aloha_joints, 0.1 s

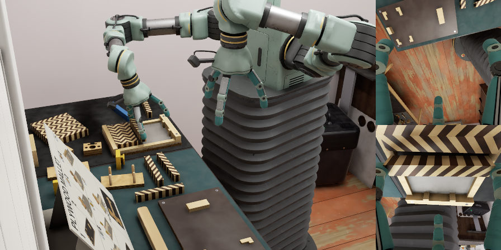R joints 85 43 -91 110 -108 105 -11, 394 -165 65, -31 14 -94, -69 -71 12, 142, tips 0 -87 144, 76 45 144, -57 33 151. L joints 128 50 -102 98 -111 130 -89, 451 297 322, 0 0 -100, 0 -100 0, 142, tips 0 82 147, 71 -41 147, -71 -41 147. Torso joints 349. Base. Camera 1146 1043 812, -53 -70 -47, -80 60 0
[2.227, 0.873, -1.784, 1.706, -1.938, 2.269, -1.547, 1.00, 0.000, 0.082, 0.147, 0.071, -0.041, 0.147, -0.071, -0.041, 0.147, 1.485, 0.746, -1.589, 1.917, -1.891, 1.830, -0.199, 1.00, 0.000, -0.087, 0.144, 0.076, 0.045, 0.144, -0.057, 0.033, 0.151, 0.349, 0.000, 0.000, 0.000]

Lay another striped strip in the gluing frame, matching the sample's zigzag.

[2.226, 0.873, -1.784, 1.706, -1.938, 2.269, -1.547, 1.00, 0.000, 0.082, 0.147, 0.071, -0.041, 0.147, -0.071, -0.041, 0.147, 1.484, 0.749, -1.591, 1.915, -1.893, 1.829, -0.204, 0.91, -0.002, -0.074, 0.149, 0.065, 0.030, 0.150, -0.057, 0.033, 0.151, 0.349, 0.000, 0.000, 0.000]
